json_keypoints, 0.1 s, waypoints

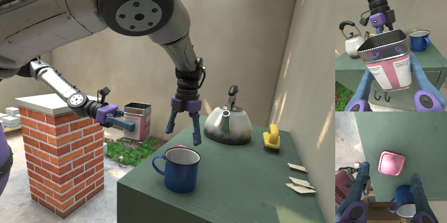R 437 -535 72, 0 0 -100, -29 -96 0, 100. L 396 -382 94, 22 -96 -16, -97 -23 0, 75. Camera -89 -726 299, 87 42 -26, 45 -89 7
{"right": {"points": [437.6, -534.9, 192.3, 454.8, -477.1, 72.5, 420.1, -591.9, 72.1]}, "left": {"points": [369.5, -266.3, 113.5, 350.4, -392.4, 94.5, 442.6, -370.8, 94.1]}}

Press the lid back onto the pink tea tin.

{"right": {"points": [439.1, -535.0, 174.3, 456.7, -477.4, 54.4, 421.2, -592.0, 54.2]}, "left": {"points": [369.8, -266.4, 114.6, 361.7, -389.9, 95.2, 431.8, -373.5, 95.2]}}
